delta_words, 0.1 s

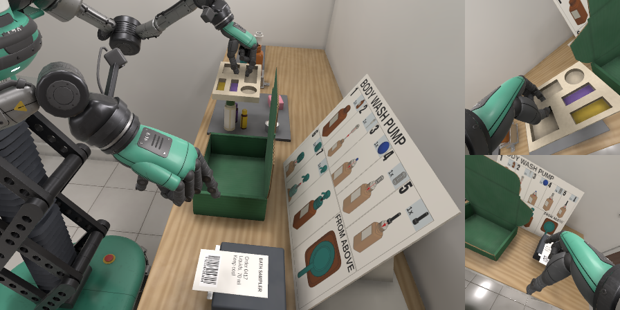R -71 347 385, 2 97 23, 100 1 -10, 72, tips 15 -12 123, 15 105 124, 6 44 75, -10 40 66, -21 39 60. L 41 364 915, 0 100 0, -100 0 10, 5, tips 15 -33 124, 15 -61 125, 6 -45 63, -10 -43 56, -22 -42 51. Base. Camera 535, 2 59 81, 100 -4 0

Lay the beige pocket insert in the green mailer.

R right 0 tipaway 0 close 1t500500500i500500501m500500500r500500500l500500500 L left 2 down 6 near 60 tipaway 0 close 5t501485495i502514495m500500500r500500500l500500500 B500500500
